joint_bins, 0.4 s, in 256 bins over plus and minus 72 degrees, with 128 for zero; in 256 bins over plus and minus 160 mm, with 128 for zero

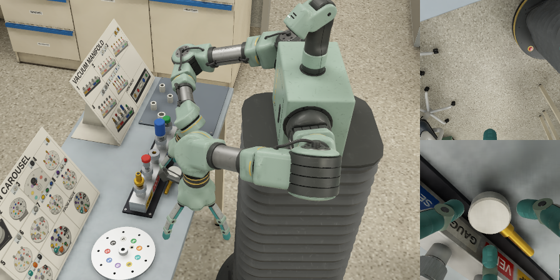R joints 70 22 -98 118 -164 116 147, 410 -75 895, 22 -11 -97, -5 99 -13, 61, tips 0 -38 147, 34 20 147, -33 19 147. L joints -9 126 10 130 -84 79 -72, 326 360 1162, 0 0 -100, 0 -100 0, 142, tips 0 82 147, 71 -41 147, -71 -41 147. Torso joints 455. Base. Camera 298 1178 2190, 0 -73 -68, -100 -1 1

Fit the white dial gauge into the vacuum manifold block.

125 128 127 125 126 125 127 110 128 128 128 128 128 128 128 128 128 128 128 128 128 128 128 128 255 128 128 128 128 128 128 128 128 128 128 128 128 128
